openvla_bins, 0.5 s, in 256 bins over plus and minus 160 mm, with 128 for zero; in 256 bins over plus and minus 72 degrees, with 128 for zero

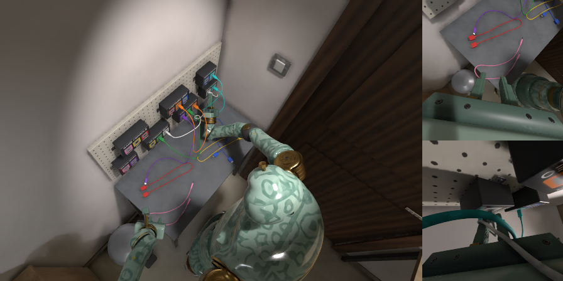R 1 -249 1375, 4 -99 -17, -37 14 -92, 16. L -237 338 1053, -3 -5 100, 99 14 4, 30. Base. Camera 2103, 11 -45 -89

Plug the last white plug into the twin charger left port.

126 125 129 130 128 130 0 128 128 128 128 128 128 70 128 128 128
